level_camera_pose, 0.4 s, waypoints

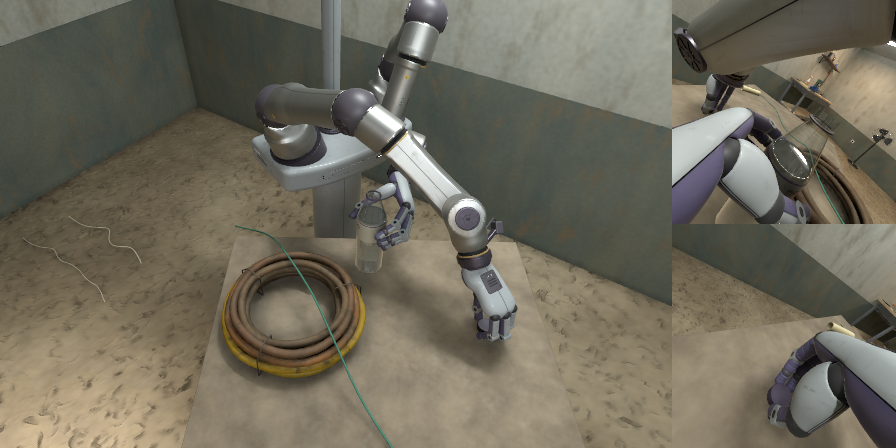R 314 825 555, -1 100 1, 49 1 -87, 26, tips 17 31 136, 24 73 138, 6 73 138, -13 68 134. L 73 710 726, -77 33 -55, -57 2 82, 76, tips 17 -5 137, 27 -98 138, 6 -98 138, -16 -98 133. Camera 842, 0 70 72, 100 0 0
R579706389499600501549501413026t500500500i500500500m500500500r500500500 L518678432423533445443502582076t500500500i500500500m500500500r500500500

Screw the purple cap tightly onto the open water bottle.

R578702389499600501551501414010t501510498i499493498m500495498 L518678431423533445443502582066t500494500i500505500m500507500r500508500
